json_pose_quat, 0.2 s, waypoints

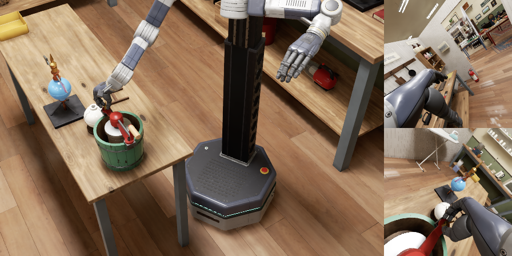R 505 -352 219, 1 -1 -100, -9 -100 1, 15, tips 13 32 124, 24 61 125, 6 62 125, -10 41 62, -22 40 56. L 470 398 639, 46 -8 -88, -87 15 -47, 96, tips 15 12 123, 21 -106 124, 4 -106 125, -13 -107 122, -28 -104 102. Base. Camera 1650 742 1606, -61 -36 -71, -49 87 -2
{"right": {"position": [0.505, -0.352, 0.219], "rotation": [0.003, 0.999, -0.047, 0.003], "gripper": 0.015, "thumb": [0.013, 0.032, 0.124], "index": [0.024, 0.061, 0.125], "middle": [0.006, 0.062, 0.125], "ring": [-0.010, 0.041, 0.062], "little": [-0.022, 0.040, 0.056]}, "left": {"position": [0.470, 0.398, 0.639], "rotation": [0.154, -0.624, 0.743, -0.185], "gripper": 0.096, "thumb": [0.015, 0.012, 0.123], "index": [0.021, -0.106, 0.124], "middle": [0.004, -0.106, 0.125], "ring": [-0.013, -0.107, 0.122], "little": [-0.028, -0.104, 0.102]}, "base": [0.000, 0.000, 0.000]}

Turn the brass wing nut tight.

{"right": {"position": [0.504, -0.351, 0.220], "rotation": [0.003, 0.992, -0.123, -0.001], "gripper": 0.014, "thumb": [0.015, 0.032, 0.124], "ring": [-0.010, 0.041, 0.063], "little": [-0.021, 0.040, 0.056]}, "left": {"position": [0.471, 0.398, 0.639]}}
